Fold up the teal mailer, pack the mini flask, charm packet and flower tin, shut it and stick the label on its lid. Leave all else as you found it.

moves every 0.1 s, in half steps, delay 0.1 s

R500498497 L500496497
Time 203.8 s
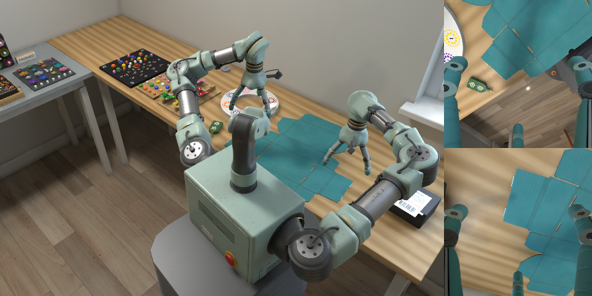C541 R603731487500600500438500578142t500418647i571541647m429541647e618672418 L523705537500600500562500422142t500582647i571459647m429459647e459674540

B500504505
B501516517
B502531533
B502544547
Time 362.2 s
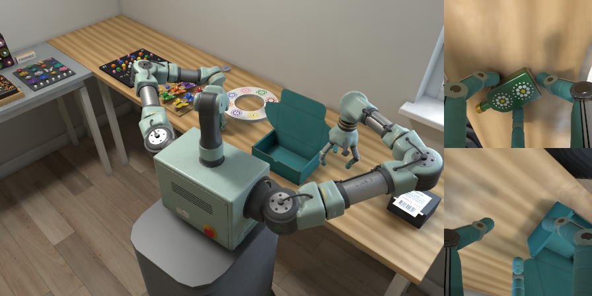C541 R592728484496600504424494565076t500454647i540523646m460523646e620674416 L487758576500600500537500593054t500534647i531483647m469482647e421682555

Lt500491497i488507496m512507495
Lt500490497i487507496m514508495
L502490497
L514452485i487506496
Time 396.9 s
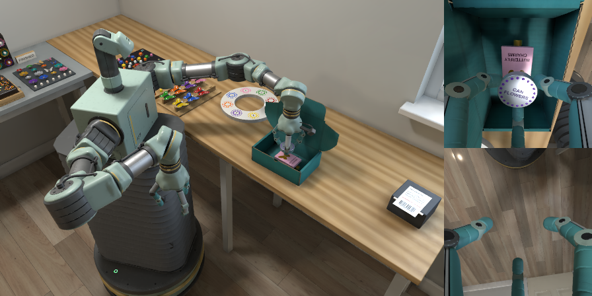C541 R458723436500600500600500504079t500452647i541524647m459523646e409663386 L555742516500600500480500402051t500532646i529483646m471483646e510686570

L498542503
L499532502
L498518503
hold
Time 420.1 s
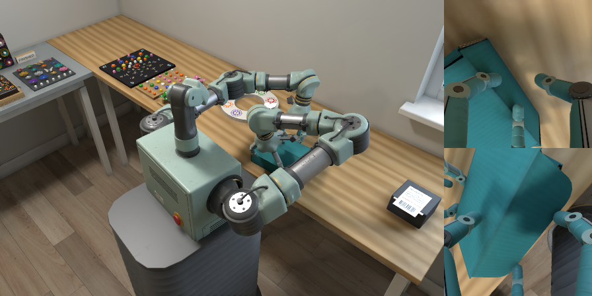C541 R540735499527592530439540432110t500437646i555530646m445530647e582669446 L566745538488598487566517573054t500535646i530483647m470483647e503693552

Li501496501m499494501
hold
Rm502496500
R503498505i499498500
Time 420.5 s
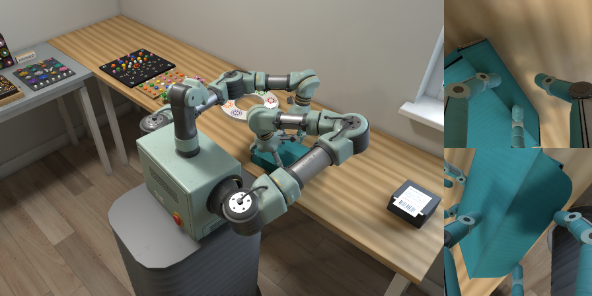C541 R540735499527592530439540432110t500437646i555530647m445531647e582668446 L566745537488599487566517573054t500535646i530482647m469482647e503693552

R509498512500500500500i499499500
R518498522492500507500 Li502497500m499495500
R527496531481500518500
R533496536472502526500i498498500 Li502498500m499496500
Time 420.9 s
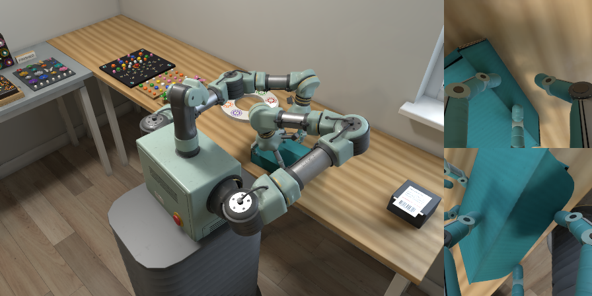C541 R542735502524594525437535430110t500437646i555531647m446531646e583671446 L566745537488598487566517573054t500535646i530482647m470482647e503693552

R535498540469502529500m502496501
R533498536472502529500 L497498495
R528498532475500526500
R518504519486500515500i499499500
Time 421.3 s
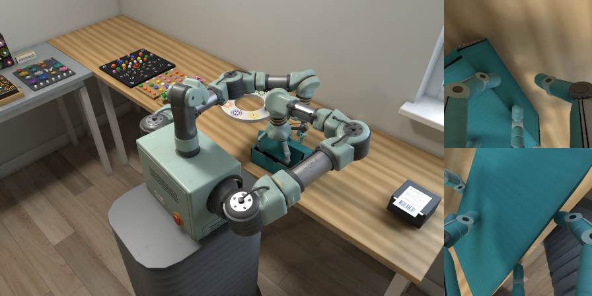C541 R547735507509599510433513427110t500436646i554531647m446532647e584674446 L566745537488598487566517573054t500535646i530482647m470482646e503693552

R503512505501500498500t500502501m501496500 Li502499500
R494518495510500490500
R490520490512500491500 Lm498497501
R493516492504500498500t500503500
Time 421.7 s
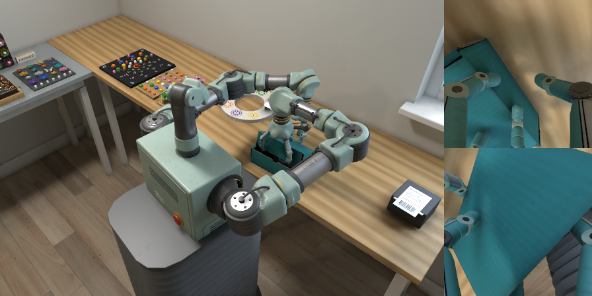C541 R548737509509599509434513426110t500435647i554531647m446531647e584676447 L566745537488598487566517573055t500535646i531482646m470482646e503693552

R495514493495500506500m500497500
Rt500505501 Li500499501
R497506498492500507500
Rt500505501
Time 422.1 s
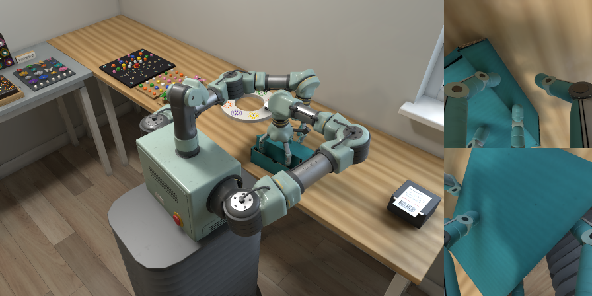C541 R547739508508599509434512426110t500435646i554531647m446531647e585678446 L566745537488598487566517573055t500535646i531482647m470482647e503693552

R498504499t500506501i500499501
Rm499497500 Li499500500
Rt500507501
Lm499497500
R497504498i501498500 Lt500498500i497502499m501500500
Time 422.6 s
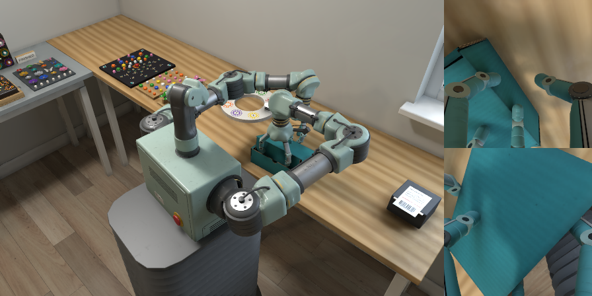C541 R547739508508599509434512426111t500436646i554532647m446532647e585678447 L566745537488598487566517573055t500535646i531482647m470482647e503693552

R490502490 Lt500490500i490506499m509505500
R483498479t500507502 Lt500489500i489506500m510506500
R484476482i501498499 Lt500499500i498501499m503502499
R493444492t500510502 L497496500t500492497i489507495m511507495
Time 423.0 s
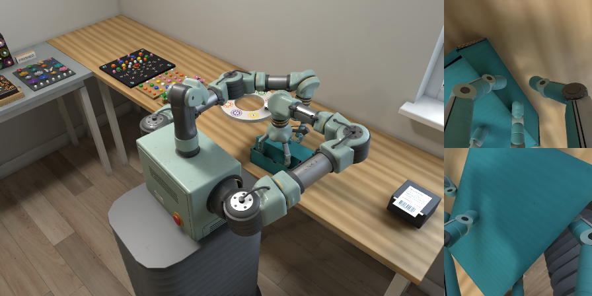C541 R546738506507599509434511426112t500434647i554532647m445531647e585677446 L566745537488598487566518573036t500525646i522487647m477487647e503693552

R503420505t500509501 L491486521t500499500i498501500m502501500
R513414515t500501500i500500499 L483474548t500497501i499501501m502501501
R523436526t500495499i500501500m501500500 L471462569500498500500t500499500i499501500m502501500
R532464537m501501500 L463454573500494500500t500488495i485508493m515509493
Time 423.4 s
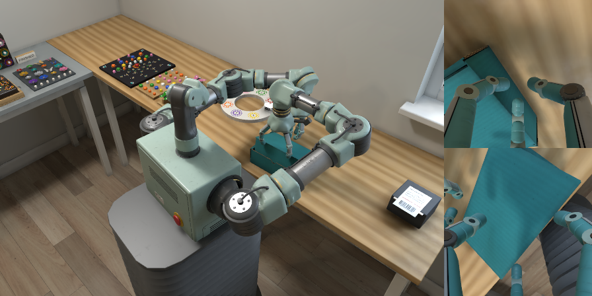C541 R547726507506600508433510426106t500442648i555530646m445529647e583669445 L564743542488598487566518573029t500523646i519489646m481489646e501692553

R533494539501500498500t500496499m501502500e496522518 L454448565500480497500t500499500i499501500m501501500
R527514531m500502500e501534518 L448442556499460494500t500494498i493504497m507504497
R515524514e504536511 L442440548495446493500t500505503i508495504m492495504e429498551
R500528500 L439438546495438493500
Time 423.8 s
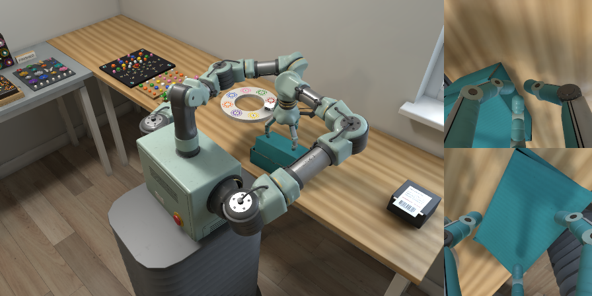C541 R553725514506600508434510426110t500437647i555531646m446531647e582670447 L557735553492599485555517582013t500517644i512493643m488493643e493687560

R492528491 L438440543492438494500i507496503m493496503
R490528487 L438440540491438495500
R493526487 L436450523490438497500
R493528489 L435462505487438497500
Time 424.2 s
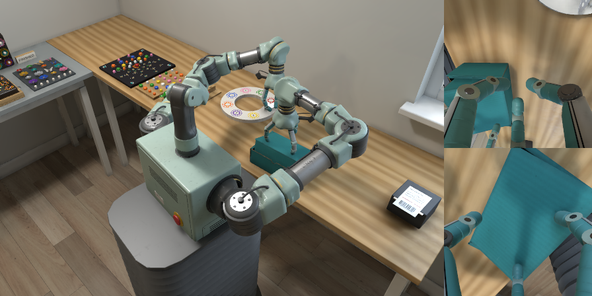C541 R552731513507599508434510426109t500437647i555531646m445530647e583674448 L545723561504598479518520596028t500522647i519489646m481489646e476687570

R493528489 L432480477486440499500
R493528489i500501500m500502500 L428492456484440500500
R495528491 L424502441482440501500
R496528492 L425504436482440501500
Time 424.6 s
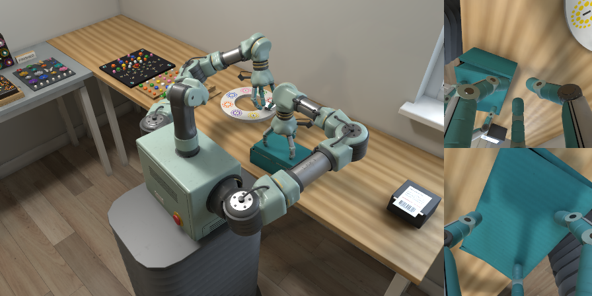C541 R551736512507599508433510426110t500437647i555531646m445531647e584678447 L533721556514595473483529594028t500522647i519489646m481489646e462695575

R497528495 L425504436479440501500e437576509
R498528496i500502501 L427504438478442503500e445576502
R498520496 L435504444479448504500e456568498
L449502455483460502500
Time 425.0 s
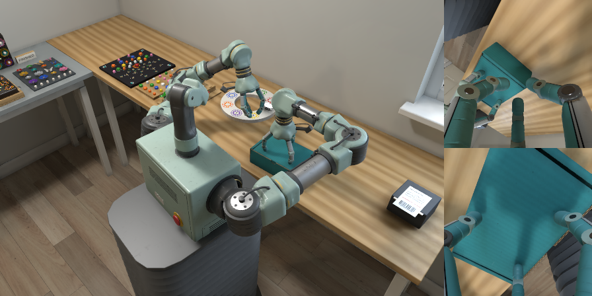C541 R550741511507599508434510426110t500437647i555531647m446532647e585681448 L521722546524592468452539578028t500522647i519489646m481489646e451708576

Ri499502500 L468500470490476503500
Rm500499500 L485500483494488501500
L497498495
R500504497
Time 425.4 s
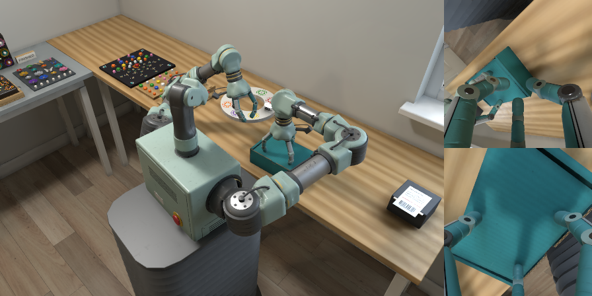C541 R550741511507599507434510426110t500437647i555531647m445532647e585681448 L517723542527591467443542571028t500522647i519489646m481489646e448712575

hold
hold
hold
Ri499503500 L501498496
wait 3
